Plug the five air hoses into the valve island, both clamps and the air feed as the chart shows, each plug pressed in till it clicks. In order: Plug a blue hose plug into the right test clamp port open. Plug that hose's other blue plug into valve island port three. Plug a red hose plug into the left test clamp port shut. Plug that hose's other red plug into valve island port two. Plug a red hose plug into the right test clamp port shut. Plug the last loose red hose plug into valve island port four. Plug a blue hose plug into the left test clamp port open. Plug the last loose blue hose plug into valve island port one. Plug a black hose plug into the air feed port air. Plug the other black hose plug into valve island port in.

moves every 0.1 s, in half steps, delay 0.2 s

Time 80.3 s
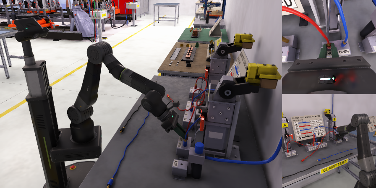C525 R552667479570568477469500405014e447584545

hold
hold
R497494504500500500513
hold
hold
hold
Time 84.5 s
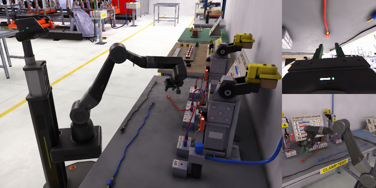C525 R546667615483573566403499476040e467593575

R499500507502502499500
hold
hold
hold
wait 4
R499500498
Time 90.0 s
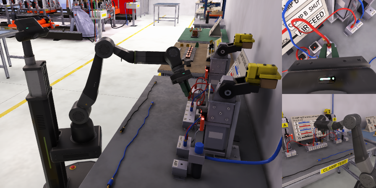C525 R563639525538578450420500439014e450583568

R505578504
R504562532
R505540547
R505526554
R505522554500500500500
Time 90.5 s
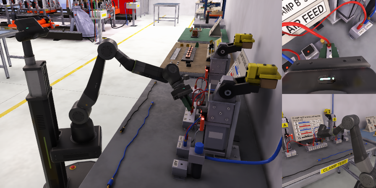C525 R566656524544571445422500437014e454585566

R504514541
R503508526
R502502515
R500500509
hold
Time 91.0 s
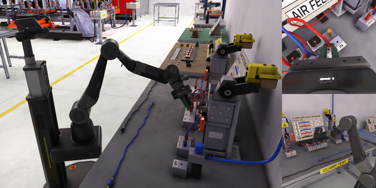C525 R568661535544571445422500437014e457586570

hold
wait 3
R498508501499500498500
R496516502498500496500
R498518501
R497518499
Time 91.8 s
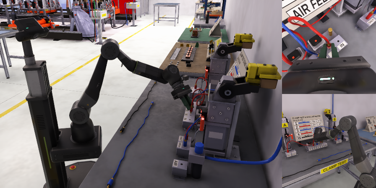C525 R568662535545571445422500437014e457586571

R499518498
R497520499
R497524499502500504500
R499524498505500504500
R499530498506500506500
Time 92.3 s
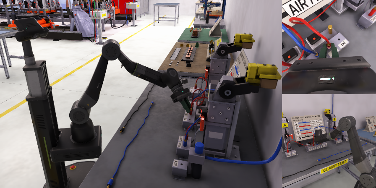C525 R568666535546569444422501437014e459587571

R499534498506500506500
R499528498
hold
R497518499502502504500
R497506499501502502500
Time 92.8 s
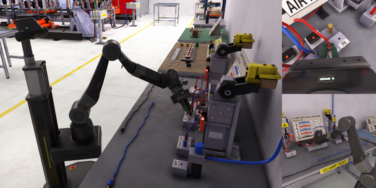C525 R568668535546570445423501437014e460588571

R497500499501500502500
R497496499500500500500
hold
hold
hold
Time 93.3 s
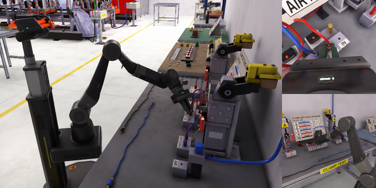C525 R568668535545570445422500437014e459588571

R497494499500500500512
hold
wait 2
R498500501
hold
hold
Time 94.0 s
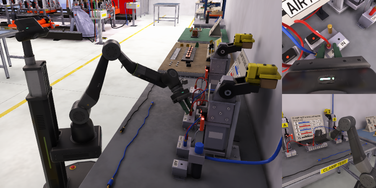C525 R568667535545570445422500437026e459587571

hold
R485480515505500504500
R472460532509500509513
R460446547516504512500
R453444556523508517500
R456460552527512520500
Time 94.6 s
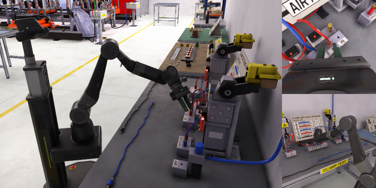C525 R564662540542574448422500437026e453584572

R461478542527518520500
R466490537526520518500
R466492534528520517500
R466492533528522517500
R467494532528522514500
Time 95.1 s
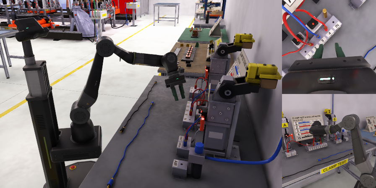C525 R553654553522591464414501449039e450583574

R468498534528522514500
R466498533530520513500
R467502532529520511500
R467504532530520509500
R466506534530520509500
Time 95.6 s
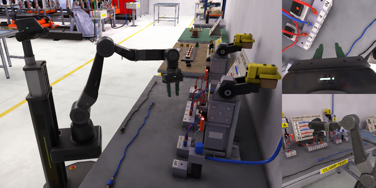C525 R545653561506599485406500465039e450583573

R466508533530520509500
R468510534531520506500
R468512534531522503500
R466512533531522503500
R466514533531520503500
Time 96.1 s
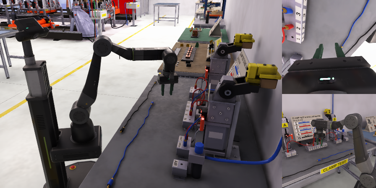C525 R536656571498599516401500487039e445581570

R467516532530520501500
R467518532531520499500
R466518534530520497500
R466518534530520497500
R466520533530520497500
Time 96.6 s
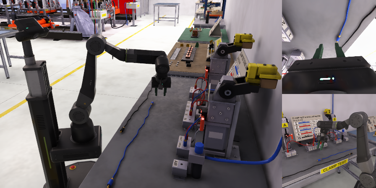C525 R527661580503590544400500507039e436578567

R469520531529520495500
R473518526527516494500
R478514521520512496500
R485510515512510498500
R491506509508506498500
